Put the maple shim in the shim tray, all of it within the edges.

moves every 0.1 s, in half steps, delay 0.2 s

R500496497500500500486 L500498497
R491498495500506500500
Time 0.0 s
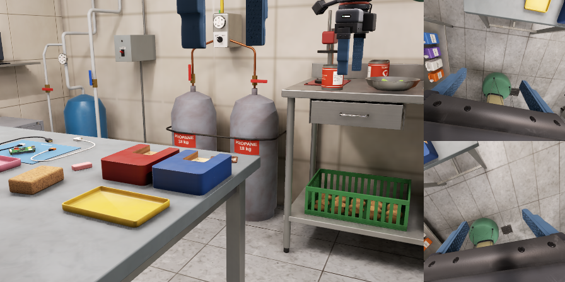C514 R576520483500600500553500585110e701482501 L505502357500600500553500585110e511466232

R473502491498514501476
R448508486498522501500
R429512482498530501486
R420514480498536501500
R418514481498538504487 L502498496
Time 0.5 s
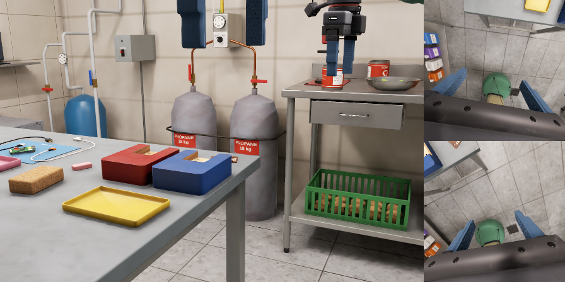C514 R569521481500600499563501578072e695483501 L505502357500600500553500585110e511466232

R419514482498538504500
R421514481498538504486
R420516480498538504500e408504478
R420518480498538504486
R421518481498536504500 L502496499
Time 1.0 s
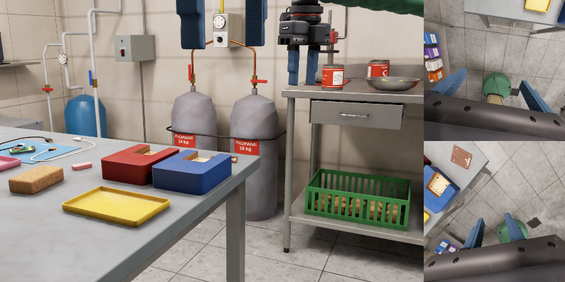C514 R545527477497600497587504548041e672484497 L505502357500600500553500585110e511466232

R422522483497536502486
R419522482498538504500
R419524482498538504487
R422524483498538504500
R425526483498538504500
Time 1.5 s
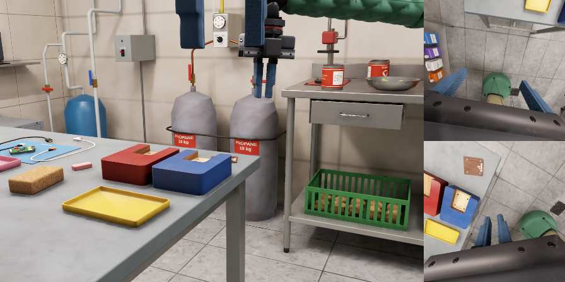C514 R525532473494600496598507520003e657486492 L505502357500600500553500585110e511466232

R426530485500536503500
R423532484500538503500
R425534486498538504500
R429538485498536504500
R439540487498534504500
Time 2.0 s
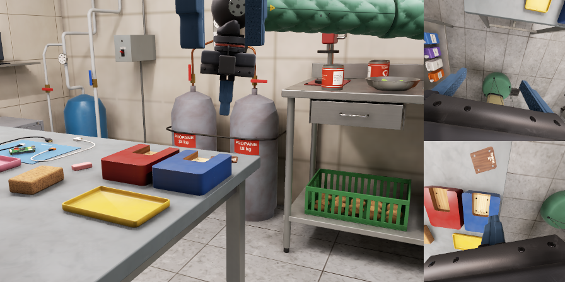C514 R504541469491600497598509485000e638489484 L505502357500600500553500585110e512466232

R448536490498530504500
R462528494498524504500
R476522496500518503500
R489514499
R496504498500504500500
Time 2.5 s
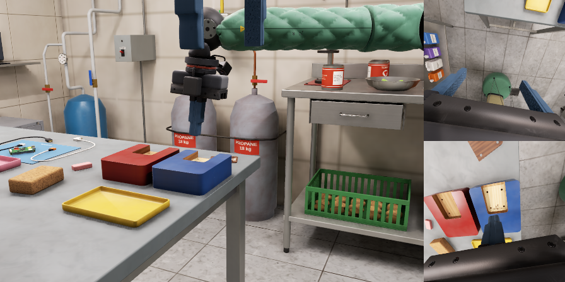C514 R490551466488599498591510459000e625494475 L504502357500600500553500585110e512466232

hold
hold
hold
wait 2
R507494502
hold
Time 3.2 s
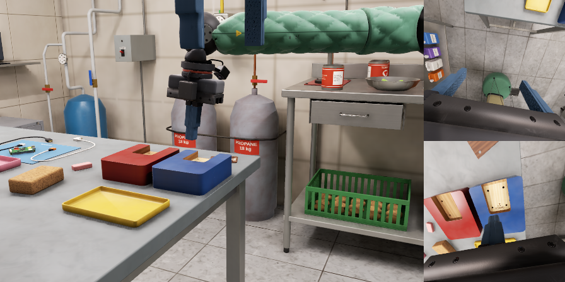C514 R488552466488599498589510456000e623495473 L504502357500600500553500585110e512466232

hold
hold
R504520502
R505544503
R505556503
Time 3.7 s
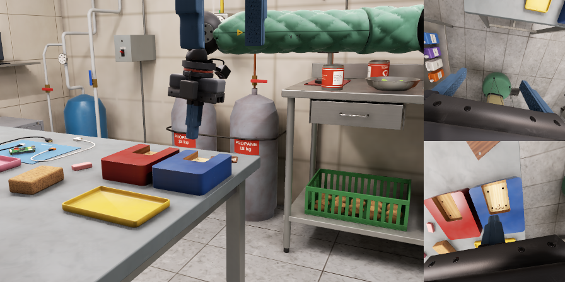C514 R489553466488599498589510456000e623496474 L505502357500600500553500585110e511466232

R504550502
R504538499
R504524499
R503508500
hold
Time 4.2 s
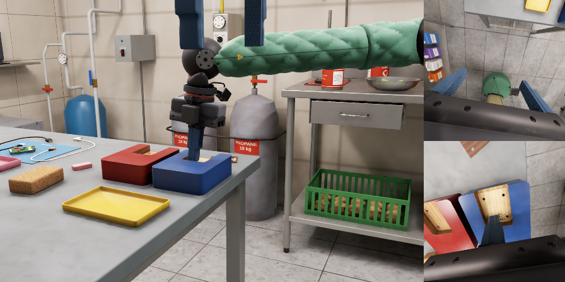C514 R489565466488599498589510456000e623501474 L504502357500600500553500585110e512466232

hold
R503498500
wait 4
R502498499
hold
hold
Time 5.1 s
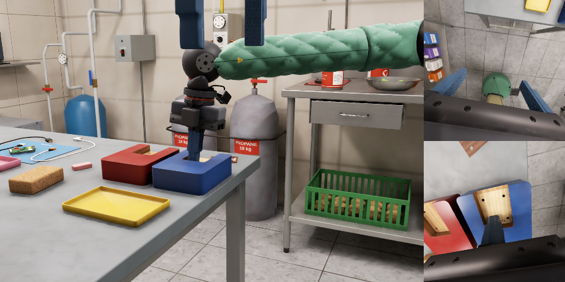C514 R489566466488599498589510456000e623502473 L504502357500600500553500585110e512466232

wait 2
R504498502
R507498505
R507498509
R510500512
R510500512
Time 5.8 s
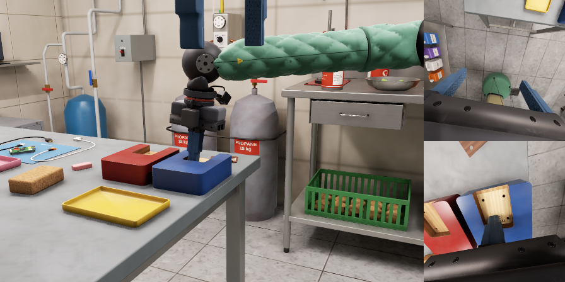C514 R489566467488599498589510456000e623502473 L504502357500600500553500585110e512466232

R511500514
R510500515
R510500515
R508500514
R508498514501498502500
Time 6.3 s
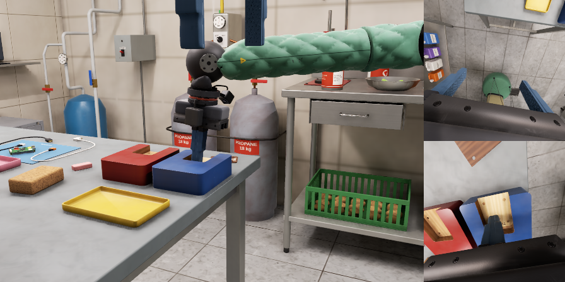C514 R491566470488599498589510456000e625502475 L505502357500600500553500585110e511466232

R510500515
R511498514
R511498514
R508498514
R508500514
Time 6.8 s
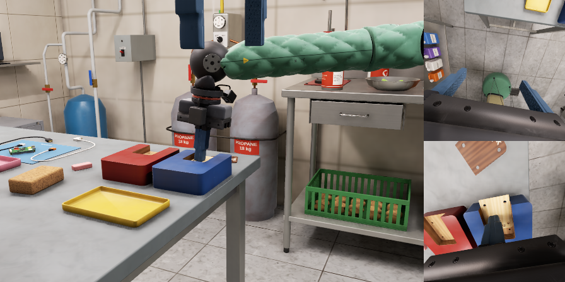C514 R493567473487599499590511457000e627502476 L505502357500600500553500585110e511466232

R509500511
hold
hold
hold
R504482502
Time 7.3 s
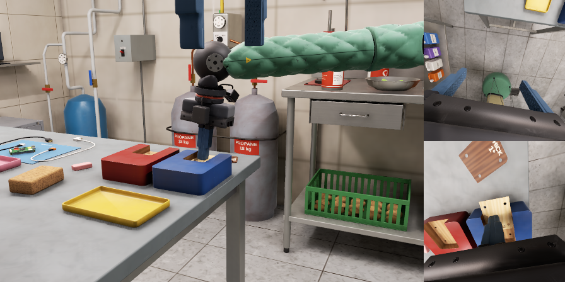C514 R494567476487599499590511457000e629502477 L505502357500600500553500585110e511466232

R508468507499500498540
R515462516494502489500
R525472521491502482540
R526482526492500486540
R523496525496498495540
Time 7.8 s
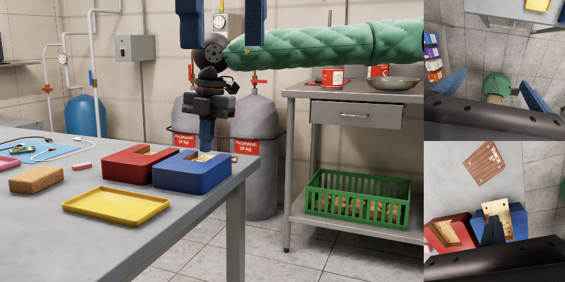C514 R496562479493600496590505456010e628500477 L505502357500600500553500585110e512466232

R515508519500500500532
R509514508
R503518500
R500520497500500500500
R501520494
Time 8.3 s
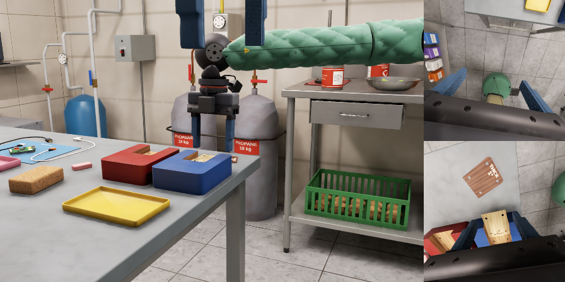C514 R500563483497600494590500456072e629500478 L505502357500600500553500585110e512466232

R502520496
hold
R503502500
R503496500
hold
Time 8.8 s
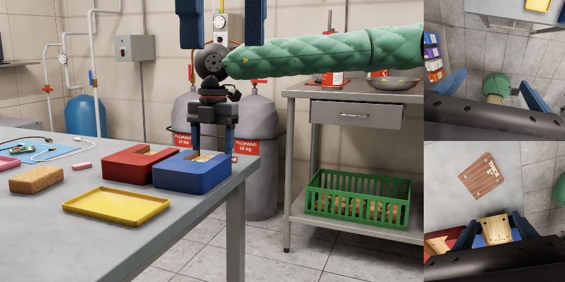C514 R499568482497600494590500456072e628503477 L504502357500600500553500585110e511466232

R503498500500500500479
hold
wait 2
R504494499
R504482502
R504468502
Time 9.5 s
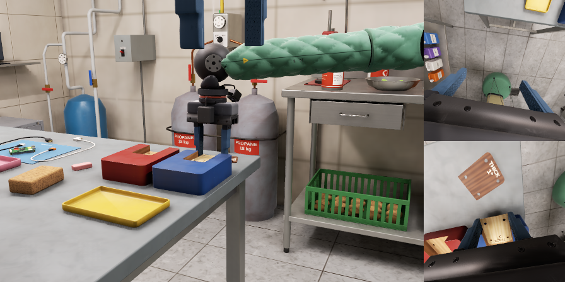C514 R499568483497600494590500456054e628503477 L504502357500600500553500585110e512466232

R500450497
R493438488
R474438464
R455446441502500499500
R444466424
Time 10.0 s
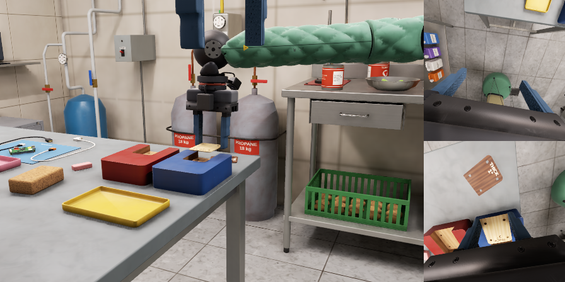C514 R498559482497600494590500456055e628499477 L505502357500600500553500585110e512466232

R441482419502502499500 L502498499
R442494418
R442500418
R445504421501500502500
R442510418503500500500 L505496503
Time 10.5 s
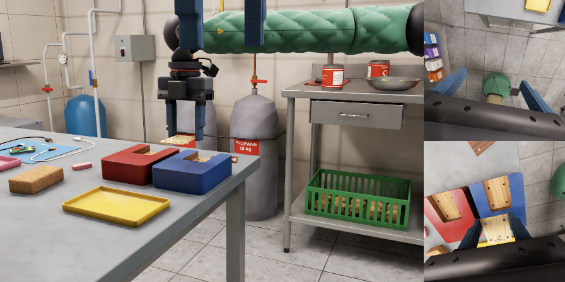C514 R484552463498600495589499455055e613495466 L504502357500600500553500585110e511466232

R443518420
R445524421503502500500
R447534427
R452542431
R467544449
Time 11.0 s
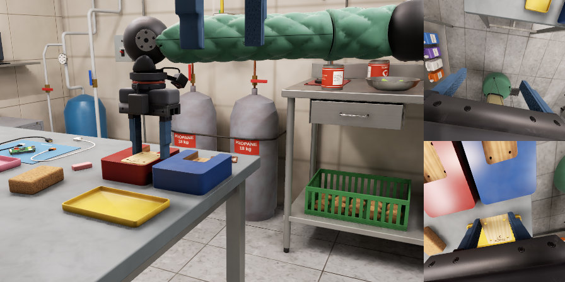C514 R468556443498600496589500455055e597497448 L504502357500600500553500585110e511466232

R482538468
R496522488
hold
R506496501500500500500
hold
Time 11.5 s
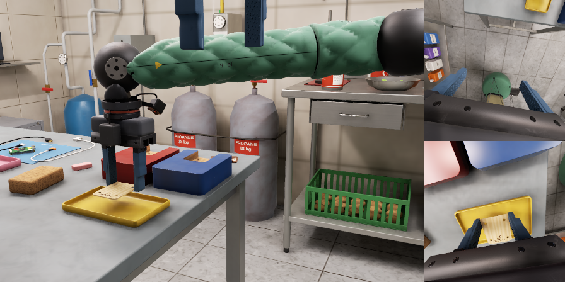C514 R459567431498600497589500454055e588501434 L504502357500600500553500585110e511466233

R503498498
R502512499503500500500
R502526499506500498500 L503496500
R504528499
R504520499503500498500
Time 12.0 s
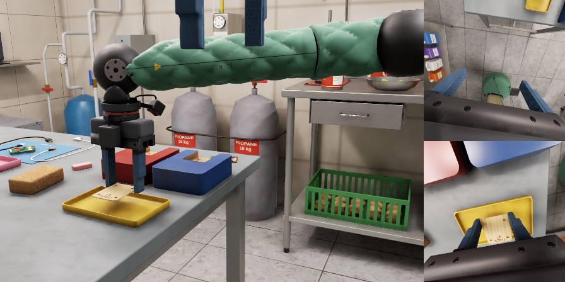C514 R459568431499600497589500455055e588502433 L505502357500600500553500585110e511466232

hold
R507498499
R507496499501500502500
hold
R504496499 L504498502
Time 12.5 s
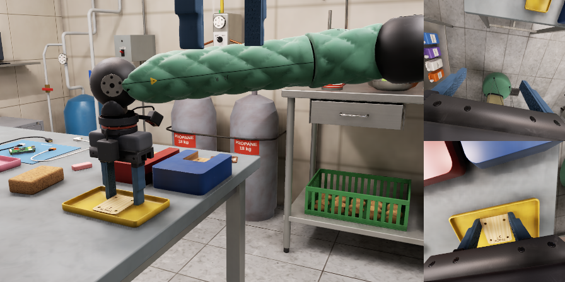C514 R459573431501600500589499454055e587504430 L504502357500600500553500585110e511466232

R506496501500500500510
hold
R506496501 L503496500
hold
R504492499
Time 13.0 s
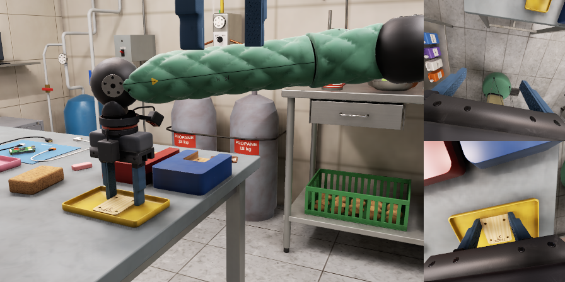C514 R459573431500600500589500455061e587504430 L504502357500600500553500585110e511466232

R504480499
R507462499
R513434497
R518412493
R528400488
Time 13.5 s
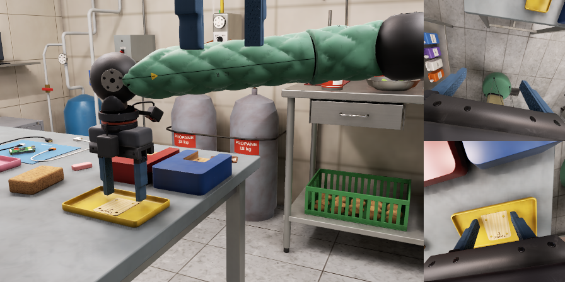C514 R459570431500600500589500455065e587502431 L504502357500600500553500585110e511466232

R537412483
R539428484
R532452485
R518474491
hold
